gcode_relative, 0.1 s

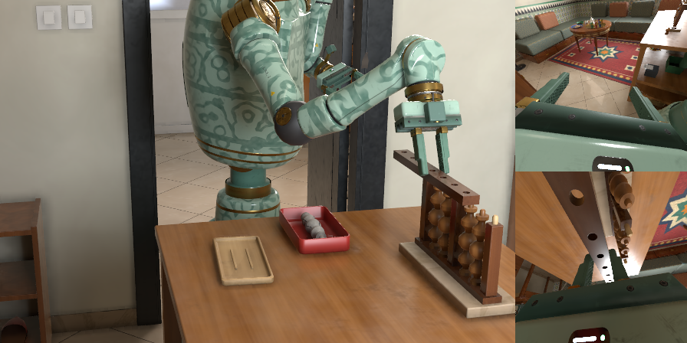R 494 -597 229, 19 -41 -89, 90 43 -1, 30. L 238 429 168, 79 -53 -31, -61 -73 -30, 110. Base. Camera 502 -2012 633, -22 93 -29, 97 23 0

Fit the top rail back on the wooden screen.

T1 G91 G1 X6.4 Y3.6 Z0.1 A0.0 B0.0 C0.0 S0.0
